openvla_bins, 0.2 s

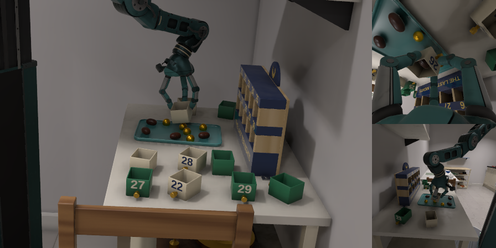R -11 -67 1624, 10 98 16, 95 -14 28, 47, tips 0 -39 152, 16 9 147, -33 19 152. Base. Camera 583, 7 -93 -35

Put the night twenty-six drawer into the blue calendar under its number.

137 129 124 117 83 105 56 128 128 128 128 128 128 128 128 128 128 128 128
